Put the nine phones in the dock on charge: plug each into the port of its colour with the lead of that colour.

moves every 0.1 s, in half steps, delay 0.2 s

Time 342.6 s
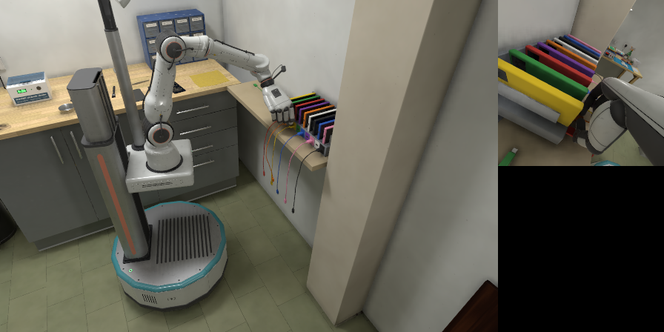C538 R541705587518598506546497411001t523551654i525582658m509564589r485561580l469559573e424608566

R500500500500502500500
R500500502500504500500
R500498504500506500500
R500498504500506500500
R500500502500506500500
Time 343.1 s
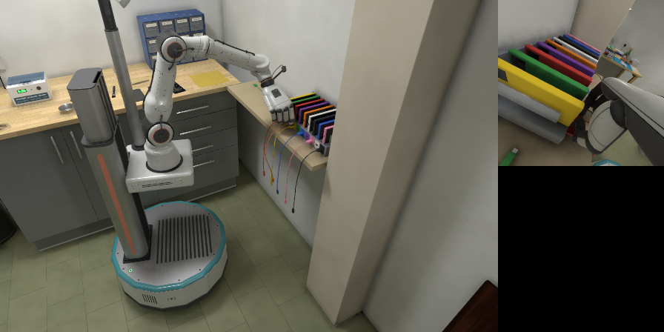C538 R541705587518598506545497411000t524551654i526582659m509564589r485561580l469559573e424608566

R500500502500504500500
hold
hold
Rt504512495i502485491
hold
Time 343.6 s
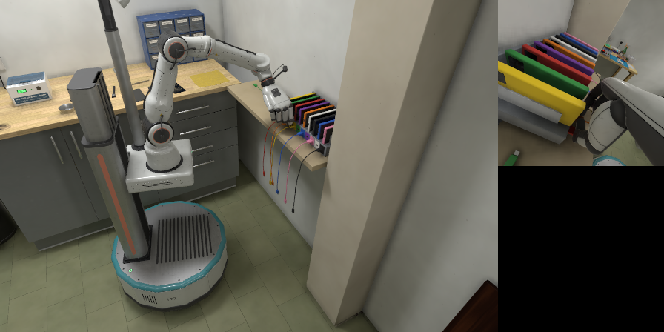C538 R541705587518598505541497409000t523551654i526582659m509564589r485561580l469559573e425609567

hold
hold
hold
hold
hold
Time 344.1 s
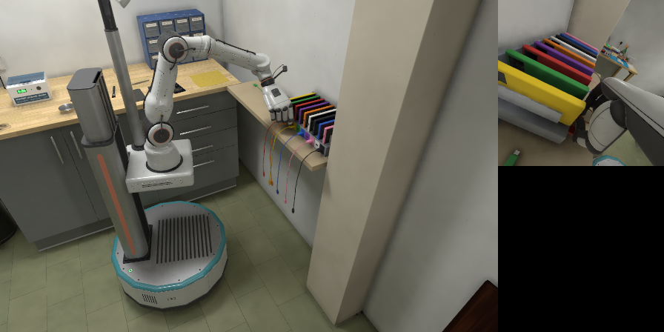C538 R541705587518598505541497409001t524551654i525582658m509564589r485561580l469559573e425609567

hold
hold
hold
R498498498
R496498498
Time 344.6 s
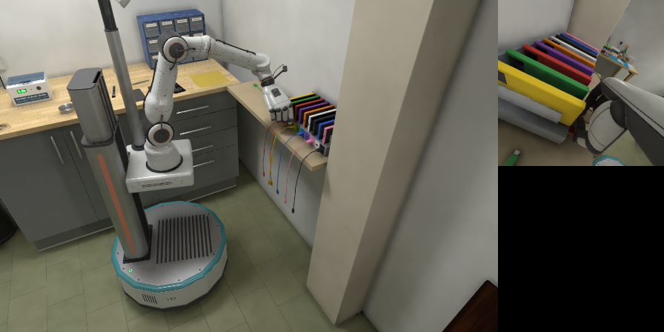C538 R541705587518598505541497409001t524551654i525582658m509564589r485561580l469559573e425609567

R492498495t504511495i503487491
R485498491
R481496490t501511495i502488493
R479492490t501511495i502489494
R481492490
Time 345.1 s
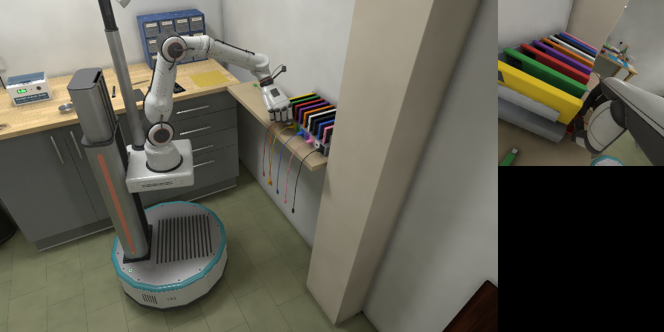C538 R539705587518598505541497409001t526550655i526581657m509564589r485561580l469559573e424608566

R485492491
R492496495
hold
hold
hold
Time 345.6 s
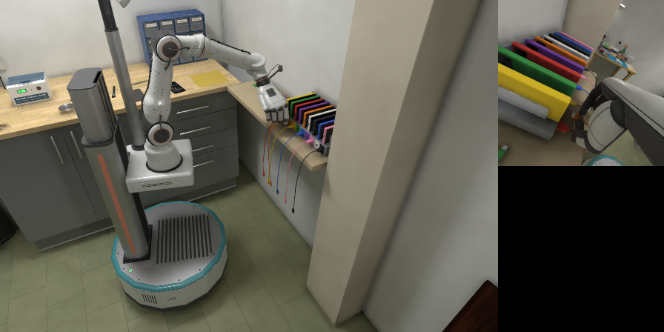C538 R535704585519598505541497409001t526550655i526581657m509564589r485561580l469559573e420607564

hold
hold
hold
hold
hold
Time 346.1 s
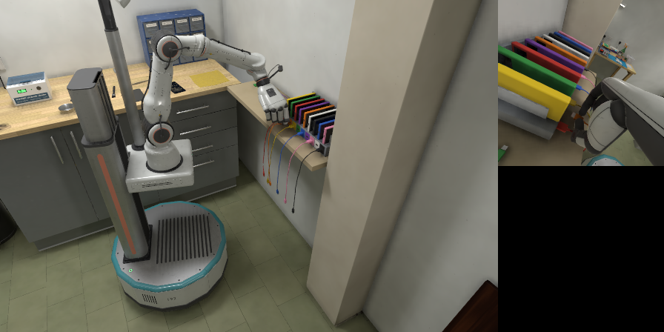C538 R535704585518598505541497409001t526550655i526581657m509564589r485561580l469559573e420607565

R504500500500498500500
R512502501500494500500
R518506503500490502500
R520506502500488502500
R518504503500492500500
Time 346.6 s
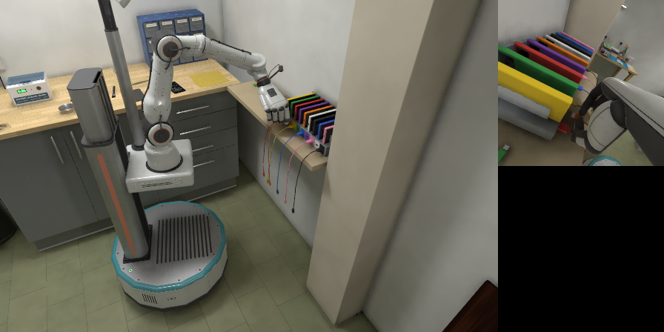C538 R537704585518598505543497410001t526550655i526581657m509564589r485561580l469559573e421607565

R512498505500496498500
R508498503t500511494i502490495
R504498502
hold
hold
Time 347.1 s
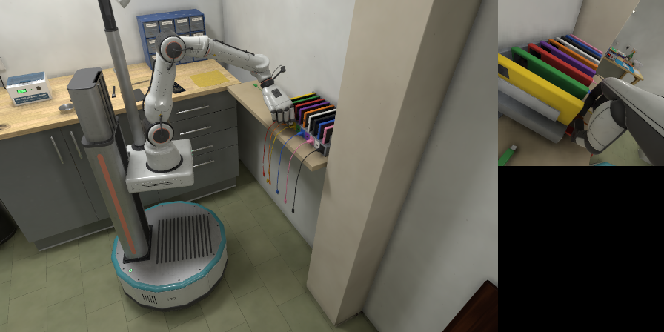C538 R541705586517598506549497413001t526550655i526581657m509564589r485561580l469559573e423608566

hold
hold
hold
hold
R498500500
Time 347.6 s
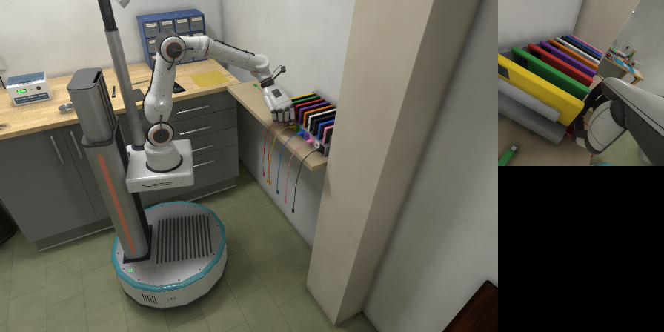C538 R541705586517598506549497413001t526550655i526581657m509564589r485561580l469559573e424608566

R496500500
R496500500
R498500500
R500500502
R502500502
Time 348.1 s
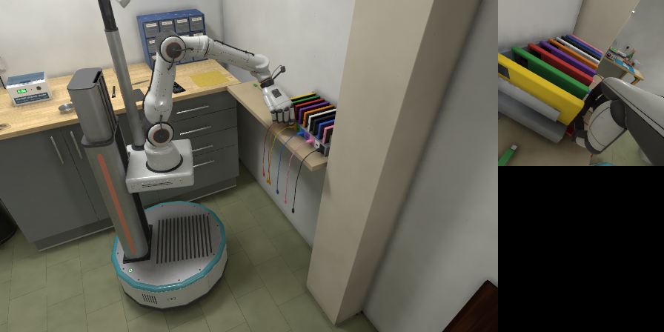C538 R541705587517598506549497413001t526550655i526581657m509564589r485561580l469559573e423608566

hold
R504500500
hold
hold
hold
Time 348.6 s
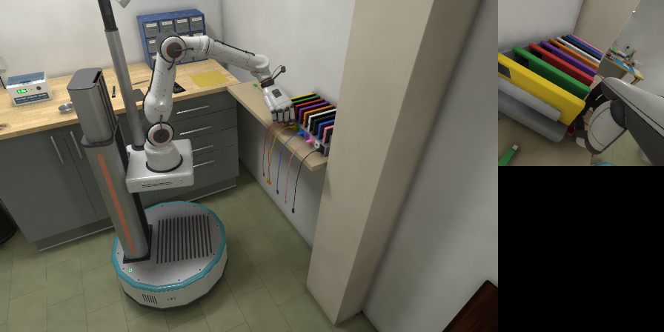C538 R541705587517598506549497413001t525550655i526581657m509564589r485561580l469559573e424608566

hold
R502498500
R504498500
hold
R504498500
